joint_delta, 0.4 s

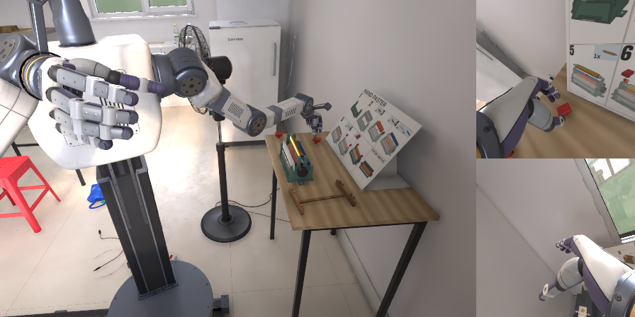R joints 70 13 -50 133 13 -90 125, 473 84 581, 42 88 -22, 91 -38 19, 96, tips 15 -12 123, 21 106 124, 4 106 125, -13 107 122, -28 104 102. L joints -24 40 115 44 2 -49 23, -171 880 58, 11 14 -98, 60 -80 -5, 37, tips 15 -21 124, 24 -73 125, 6 -73 125, -10 -40 66, -21 -39 60. Torso joints 751. Camera 798 62 685, -78 32 -53, 40 92 -3

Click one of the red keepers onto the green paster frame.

L497507500471497523505499t500501500i500500500m500500500r500500500l500500500
